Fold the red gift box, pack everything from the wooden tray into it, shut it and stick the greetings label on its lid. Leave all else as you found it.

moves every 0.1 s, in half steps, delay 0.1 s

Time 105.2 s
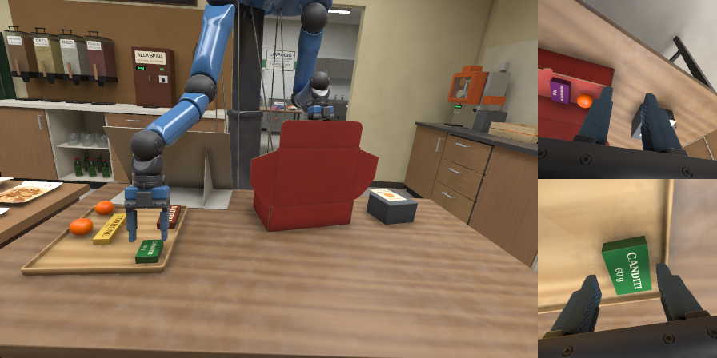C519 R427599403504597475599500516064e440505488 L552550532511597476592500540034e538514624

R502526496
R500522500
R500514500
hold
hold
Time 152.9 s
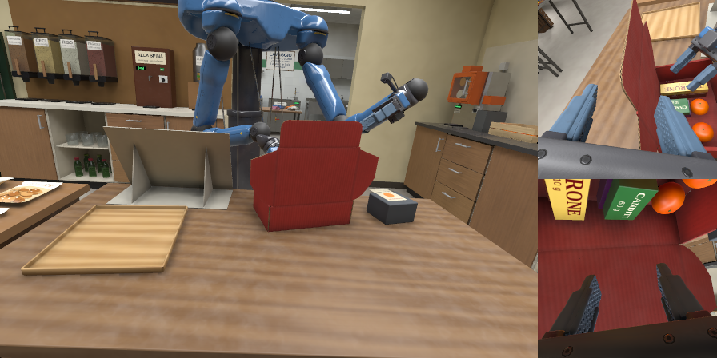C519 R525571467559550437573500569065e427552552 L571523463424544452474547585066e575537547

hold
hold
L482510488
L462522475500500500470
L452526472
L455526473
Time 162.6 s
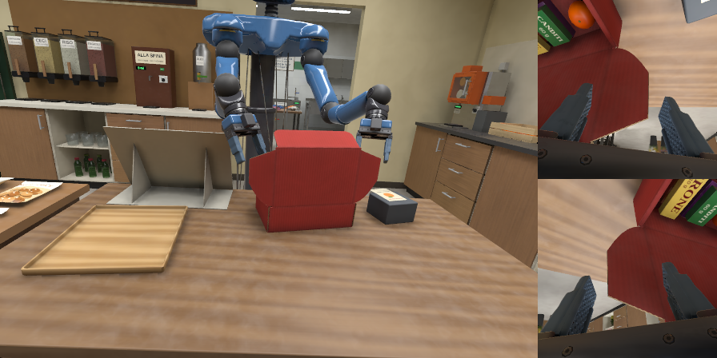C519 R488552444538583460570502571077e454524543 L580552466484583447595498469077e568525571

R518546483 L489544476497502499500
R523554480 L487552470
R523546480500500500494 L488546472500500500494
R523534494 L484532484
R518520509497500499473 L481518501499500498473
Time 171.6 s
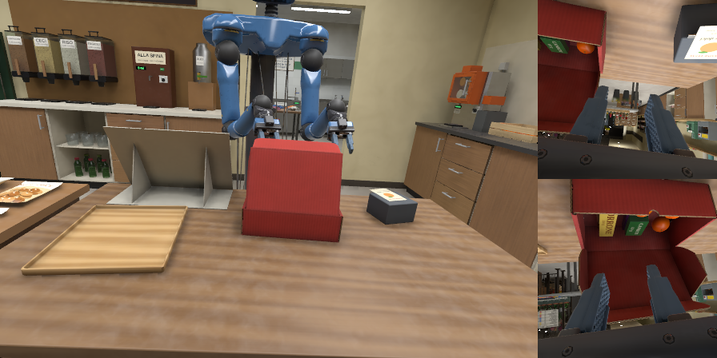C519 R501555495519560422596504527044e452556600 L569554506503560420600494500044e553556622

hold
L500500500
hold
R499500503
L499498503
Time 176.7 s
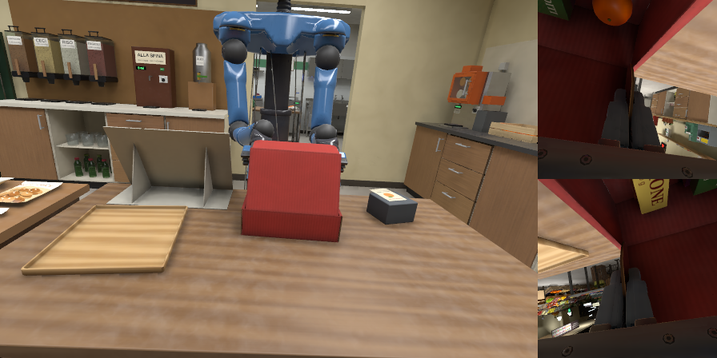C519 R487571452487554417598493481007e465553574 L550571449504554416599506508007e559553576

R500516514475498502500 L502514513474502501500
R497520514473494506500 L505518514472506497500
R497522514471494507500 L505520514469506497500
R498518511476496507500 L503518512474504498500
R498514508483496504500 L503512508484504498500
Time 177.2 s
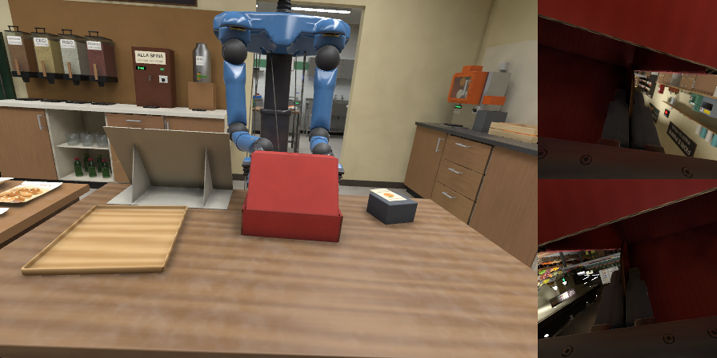C519 R487576455489528405599492486007e461556585 L550577452501528404600508504007e560556588

R499508506491498504500 L501506504492502498500
hold
hold
L498500501501500502515
hold
hold
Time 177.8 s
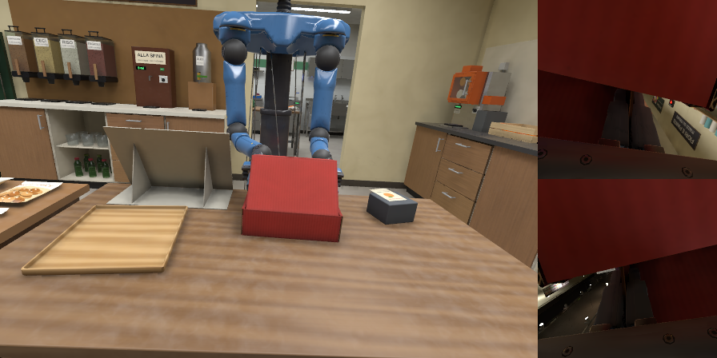C519 R486577456489524403599493487007e461556586 L550578452501524403600507502007e560556589

hold
hold
hold
L501498502
L501496516499504496500
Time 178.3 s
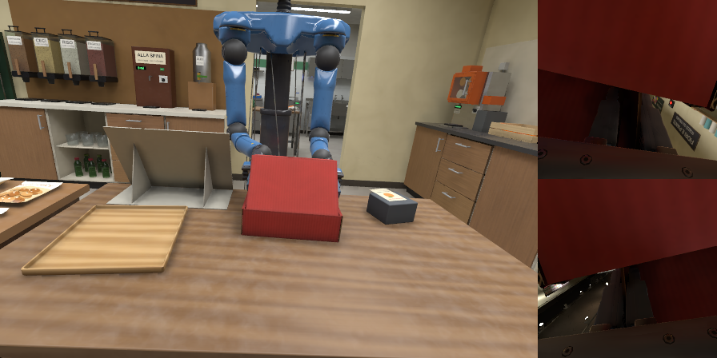C519 R486577456489524403599493487007e461556586 L550578453500524403600508502022e560556589

L500490536500508490500
L503486561500508490500
L502480578
L502480581
L504480574
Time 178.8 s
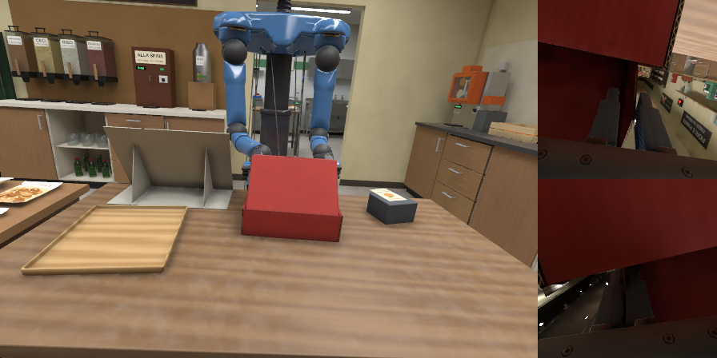C519 R486577456489524403599493487007e461556586 L551574469497525403600502497022e562557605

L525476548510498500500
L548470521523500502500
L558464504531502503478
L560454481536504503500
L556446458540504502500
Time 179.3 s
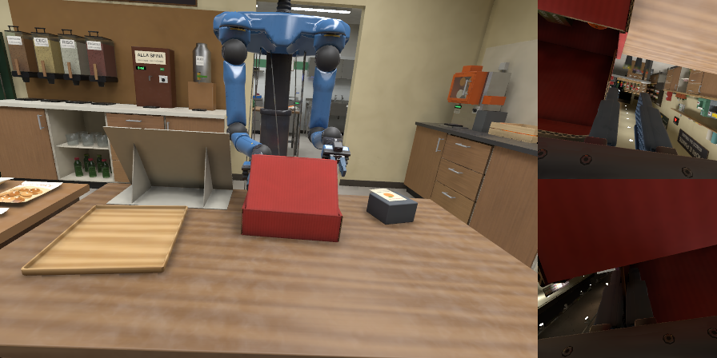C519 R486577456489524404599493487007e461556586 L562565475495544411600504497018e562558605

L537442437544504501500
L513444423546504503500
L488452419546504503500
L465464420546504503500
L439486430546504503500
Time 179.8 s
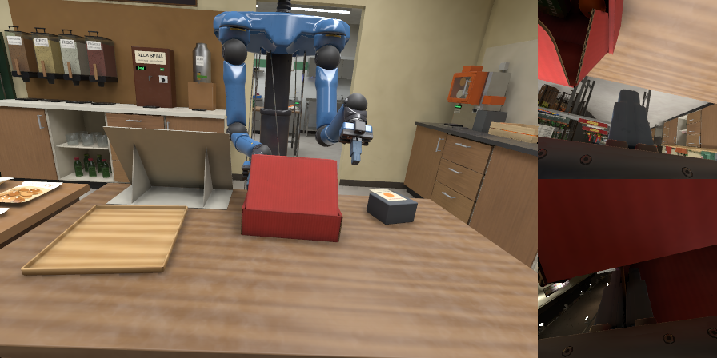C519 R486577456489524404599493487007e461556586 L565552457491574433600508495000e565551569

L420506446544504501500
L409528465543504503500
L412544480541504504500
L435544496533504502500
L463536506521502503500
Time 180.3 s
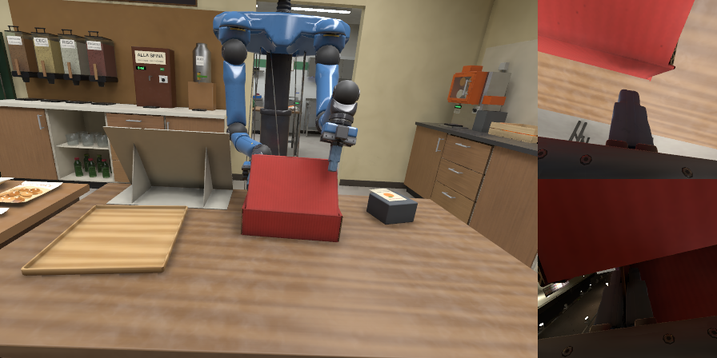C519 R486577456489524404599493487007e461556586 L542559446486595470599513495000e556531538

L485528513511500502500
L497520517503500501500
L501510512
L501504504
hold
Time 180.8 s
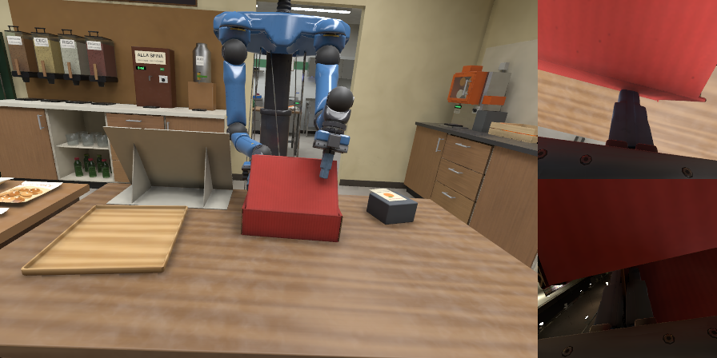C519 R486578456489524403599493487007e461556586 L540563448486596474599514495000e556532539

hold
R501500497502500499515
hold
hold
R500500500
hold
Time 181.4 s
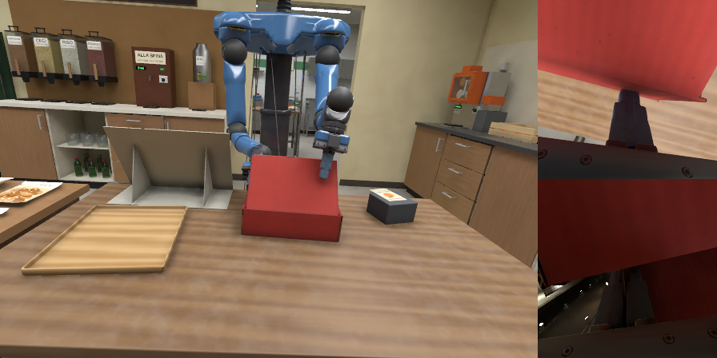C519 R486578456490524403599493487021e461556586 L540563448486596474599514495000e556532539

hold
R501496509499498503500
R501490526501492509500
R501486552501490509500
R503482575501494504500
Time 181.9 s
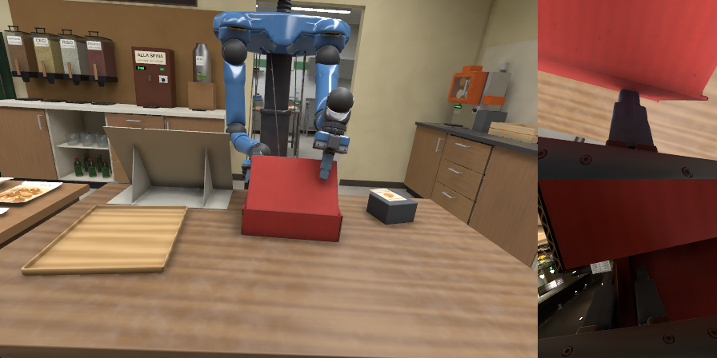C519 R486576462493524403600497492022e458557592 L540564448486596475599514495000e556532539

R505480583
R504480577
R487478567507500500500
R460472558524500496500
R443460548534498494478
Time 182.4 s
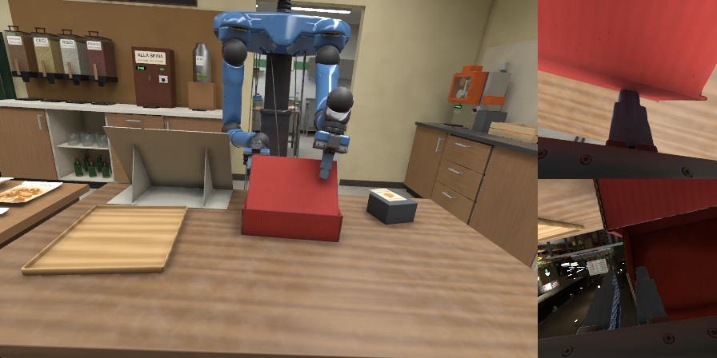C519 R483570482494532406600497493022e450557608 L540564448486596475599514495000e556532539

R445442537539496493500
R471426525539496493500
R509420510540496495500
R546430500542496494500
R578454493542496494500
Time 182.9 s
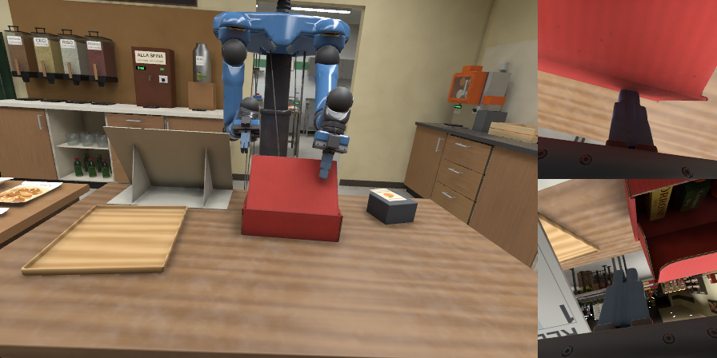C519 R479553488500561421600493495000e454558602 L540563449486596475599514495000e556532539

R594476489542496494500
R601494489542496494500
R603508491540496492500
R600518495540496492500
R587524497536496493500
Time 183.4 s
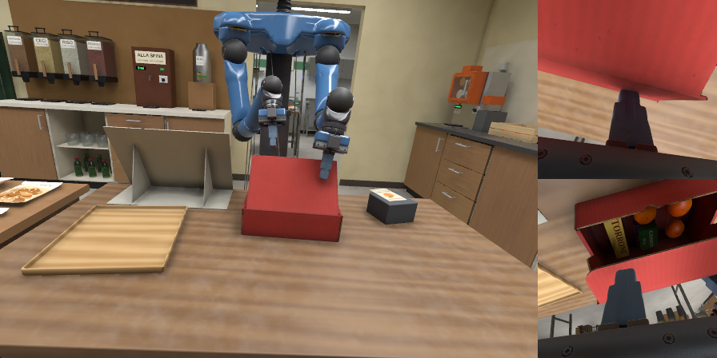C519 R508551486508588453599488496000e472549568 L540564448486596475599514495000e556532539

R562522499525498495500
R534516501517498496500
R513506501
hold
hold
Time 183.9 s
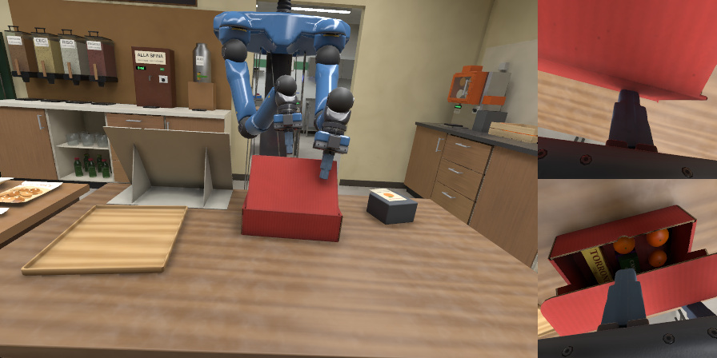C519 R517555485511593465599486495000e477546562 L540564448486596475599514495000e556532539

hold
hold
hold
R503500501
hold
hold
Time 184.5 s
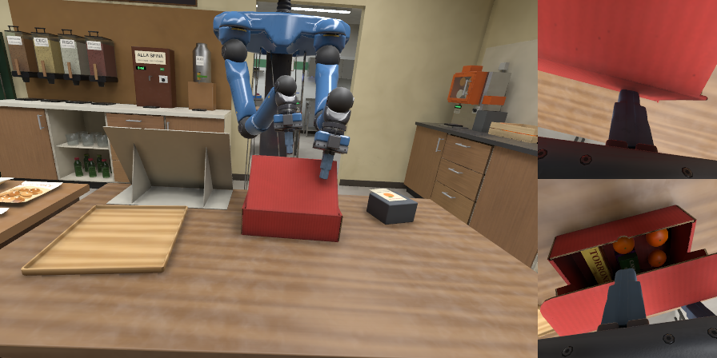C519 R517555485511593465599486495000e477546562 L540564448486596475599514495000e556532539

hold
R501532497 L501502504
R500564490 L503504508
R498560487
R498540479 L499502503
R498530475
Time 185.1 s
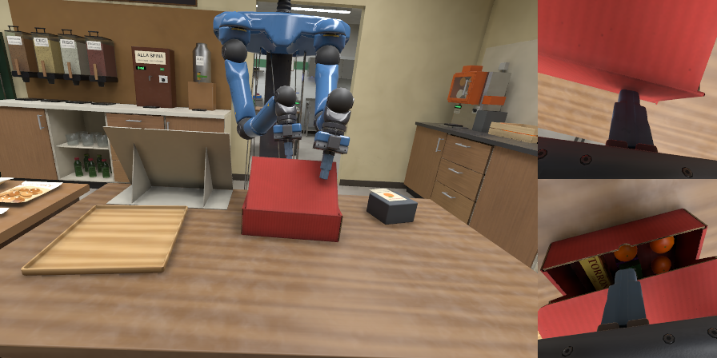C519 R517566483511593465599486495000e475548565 L540564449486596475599514495000e556533540

R498526472
R498522468
R498520468 L501502502
R499526481 L500510507
R499536496 L500518514
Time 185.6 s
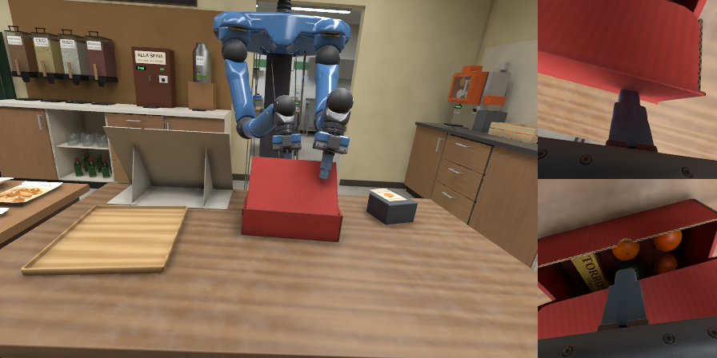C519 R517572475512593465599486495000e475546562 L540564450486596474599514495000e556533541

R501540504 L501524519
R500540507 L501528519
R501534509 L501528519
R501524509 L500528514
R500512507 L501524512
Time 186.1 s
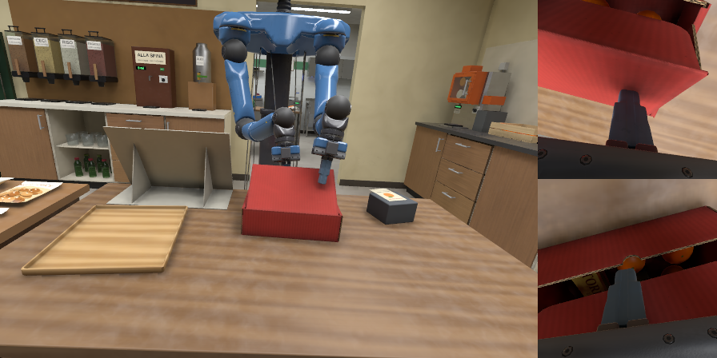C519 R517582477511593465599486495000e473548565 L540570454486596474599514495000e556537545

R500504507 L501520509
R501500504
hold
hold
R496484519 L501504502
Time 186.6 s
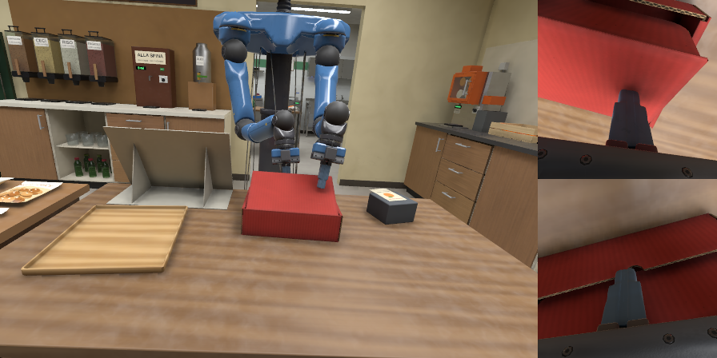C519 R517584479511593465599486495000e473549567 L540574455486596474599514495000e557539547

R492470539 L501508502
R487460538 L503516505
R481456530 L503526508
R482462520 L503532508
R488476511 L502534506
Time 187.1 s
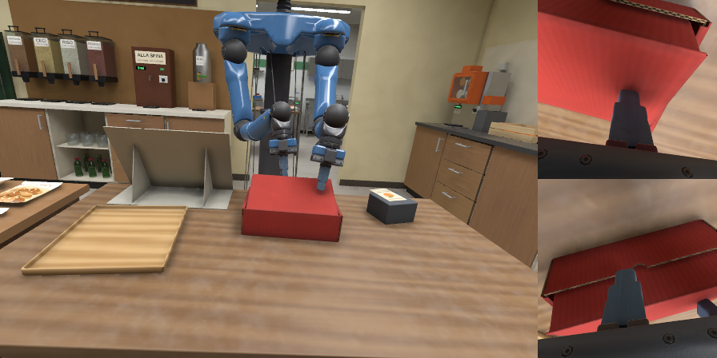C519 R514575486512593465599486495000e471551571 L540577456485596475599514495000e557540549

R493490504 L502532503
L501526502
R500500500 L503522501
L502520499
L502516499
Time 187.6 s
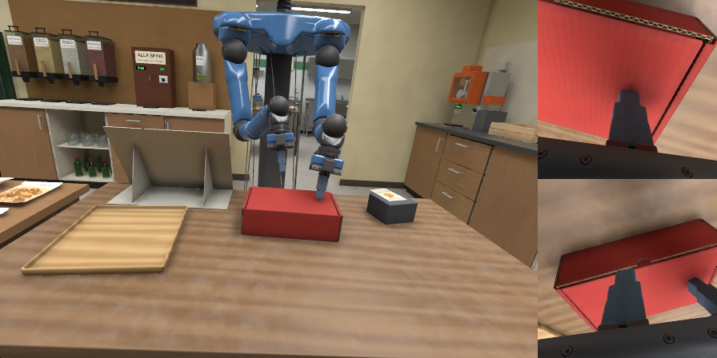C519 R512572488511593465599486495000e470551572 L541584457485596475599514495000e557541551

L502512499
hold
L502508499
L503490501
L501472502
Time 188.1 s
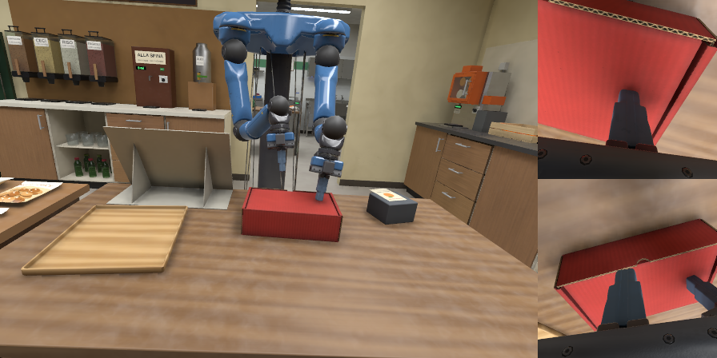C519 R512572488511593465599486495000e470551572 L541585457485596475599514495000e557541551

L500474500
hold
L498496501
hold
hold
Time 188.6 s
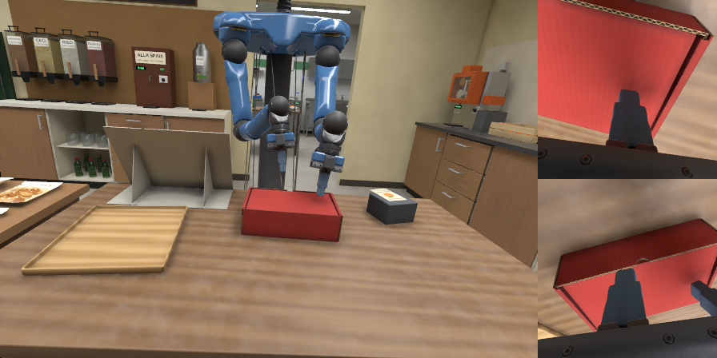C519 R512572488511593465599486495000e470551571 L541581458486596475599514495000e557541550

hold
L502500499
L501500497
hold
L500500500
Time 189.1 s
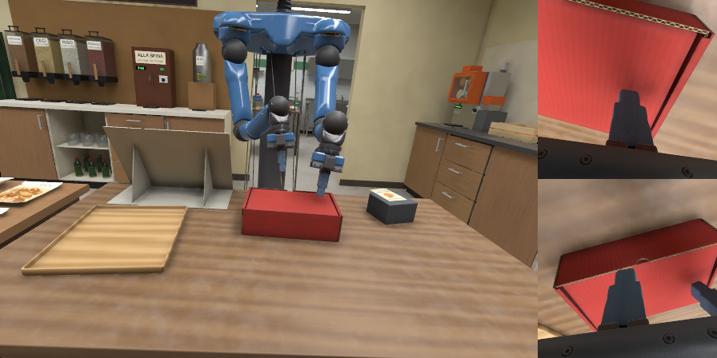C519 R512572488511593465599486495000e470551571 L541581457486596475599514495000e557541550

hold
hold
L536498531482512481500
L571494566465526459535
L586490584458530449500
L587486586460528445500
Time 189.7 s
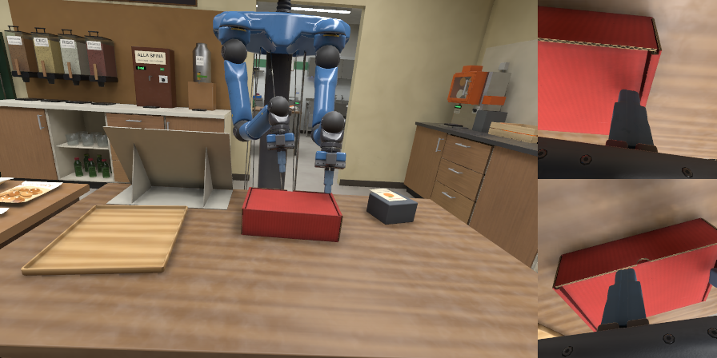C519 R512572487511593465599486495000e470551571 L553580468503590456597487481000e559551570

R501498502 L589488585463526441500
L588488583466524439500
L588488583466522436500
L589486585470520434500
L588486588471516432500
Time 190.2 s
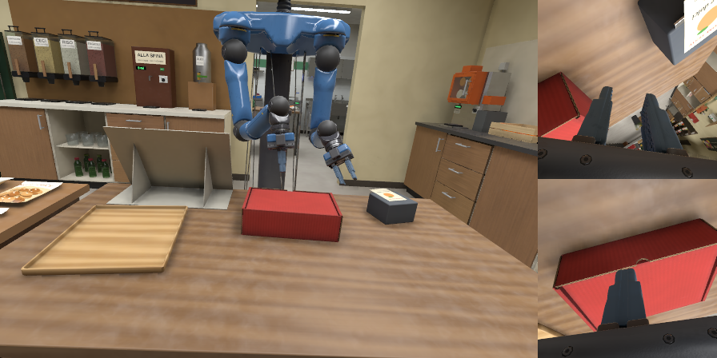C519 R512572488511593465599486495000e470551571 L577577491534560428567431474035e563557612

L584486586471512432500
L568494568478508442500
L549504547484504455500
L543510536487502463500
L541512532489502466500
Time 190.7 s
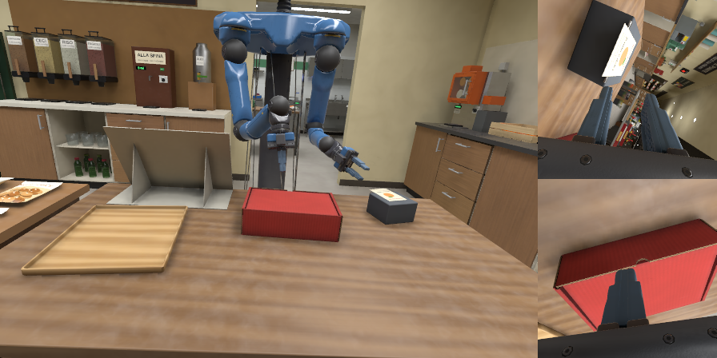C519 R512572488511593465599486495000e470551571 L593576507549527417528405486035e561552634

L528522520492502470500
L516530502491500472500
L508524494494500480500
L502508496496500491500
hold
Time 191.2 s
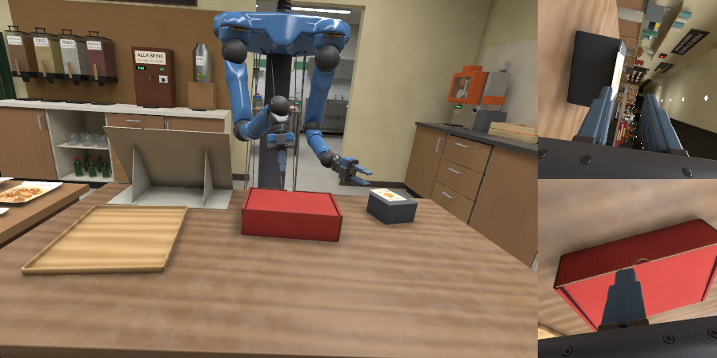C519 R512572488511593465599486495000e470551571 L599582509552509415504400493035e557552634

L500498500
hold
hold
L510516483
L521530467
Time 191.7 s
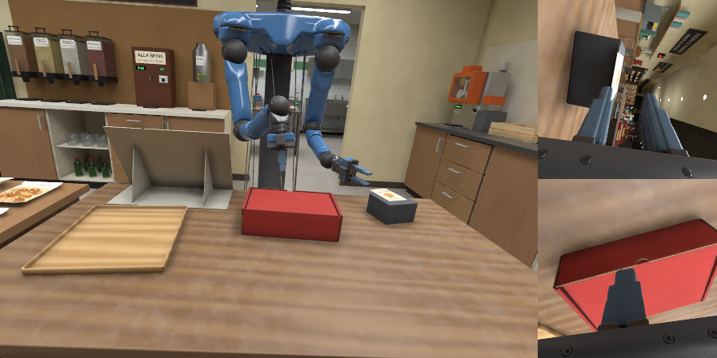C519 R512572488511593465599486495000e470551571 L599583508552508415504400493035e557552633

L526528456
L527520455
L523512465
L514504478
L508500490
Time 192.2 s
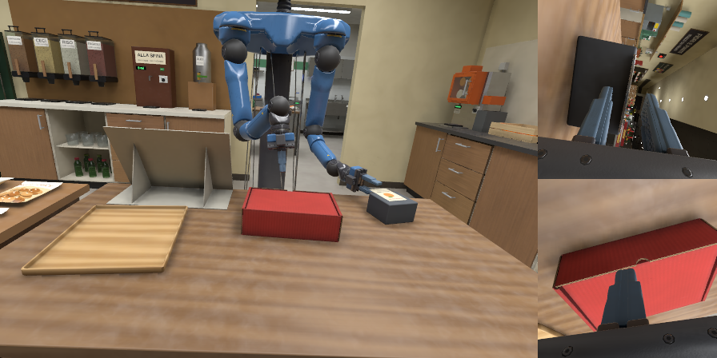C519 R512572488511593465599486495000e470551571 L606588498552508415504400493035e558555621

hold
hold
L498500501500500500465
hold
hold
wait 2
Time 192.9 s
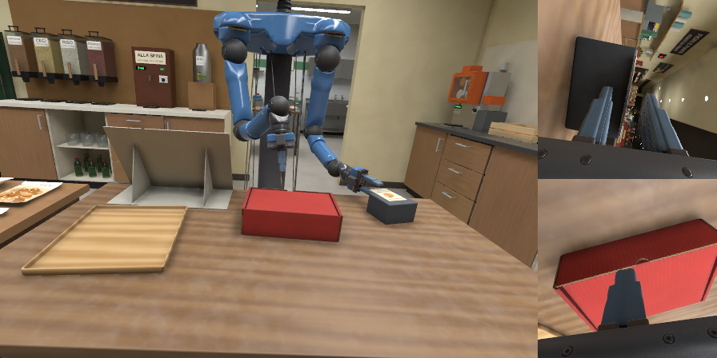C519 R512572488511593465599486495000e470551571 L606588497552508415504400493035e558556620

hold
hold
hold
hold
L500504500
